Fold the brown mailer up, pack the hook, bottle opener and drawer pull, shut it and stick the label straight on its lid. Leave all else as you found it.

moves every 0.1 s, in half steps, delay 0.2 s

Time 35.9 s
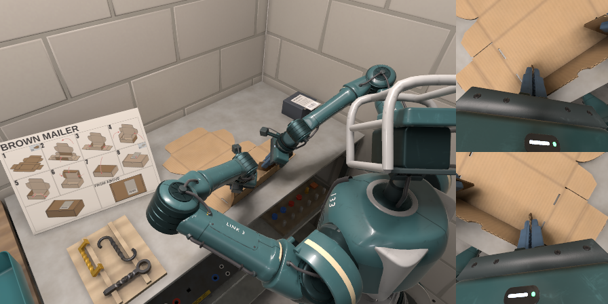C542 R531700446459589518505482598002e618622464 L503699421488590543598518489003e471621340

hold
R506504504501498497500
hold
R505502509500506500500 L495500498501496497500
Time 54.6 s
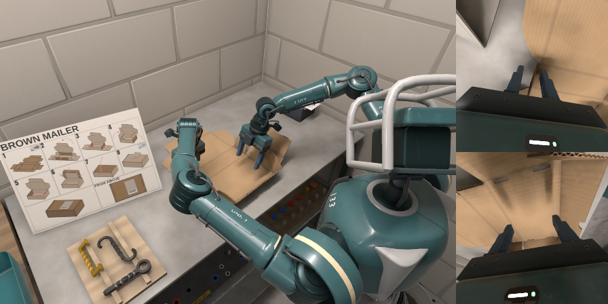C542 R515697446475596484567505426080e601622459 L462701442490599511573500568034e477637362

R497544499
R498534501
R500532500
R500534500 L498504501
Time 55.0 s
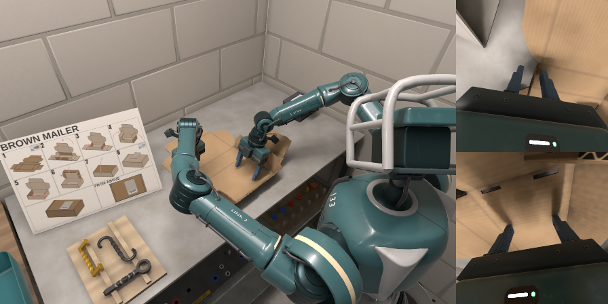C542 R515709446475596484567505426080e598628461 L462701442491599510573500568034e477637362

hold
hold
hold
hold
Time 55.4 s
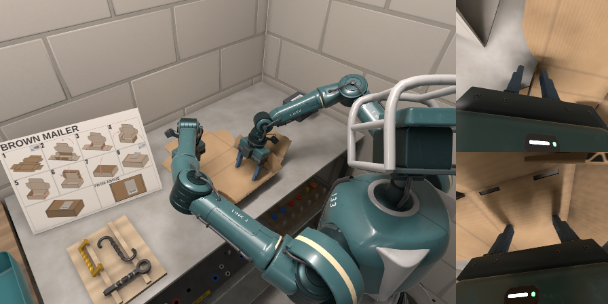C542 R515709446476595482567503426080e597629461 L462701442490599511573500568034e477637362

hold
L497502503
L495502504
hold
hold
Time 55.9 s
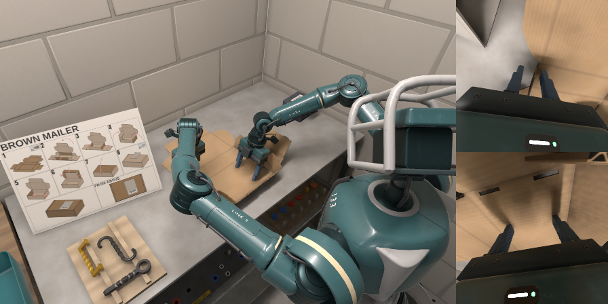C542 R515709446476595482567503426079e597629461 L462701442490599511573500568034e477637362

hold
L498502501500500500492
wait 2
L497502503498500501492
hold
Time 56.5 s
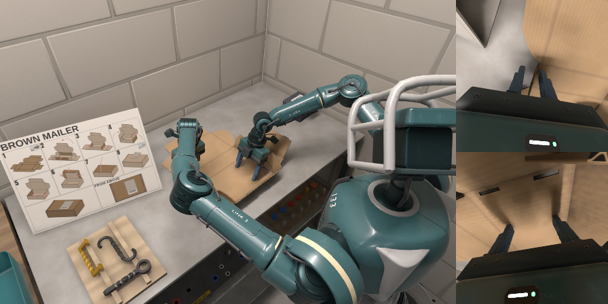C542 R515709446476595482567503426079e597629461 L462701442490599511573500568026e477637362

L499504503499500498492
hold
L498504501500500500496
hold
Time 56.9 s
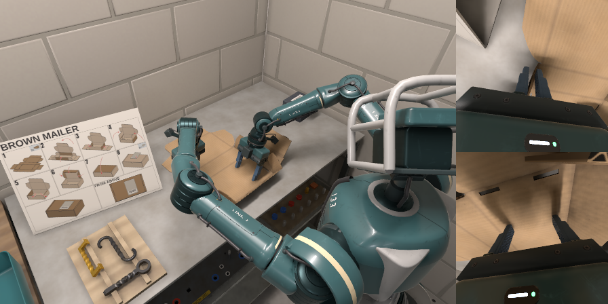C542 R515709446476595482567503426079e597629461 L462701442490599510573500568012e477637363

R501532502505502502500 L493504498498500501497
hold
R501532502
L490504495
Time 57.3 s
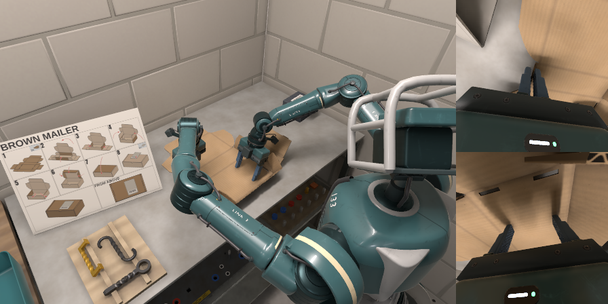C542 R515709445476595482567503426079e597629461 L463701443491599511574499568007e477637363

L490504495497498503497
hold
hold
L492498495500500504500
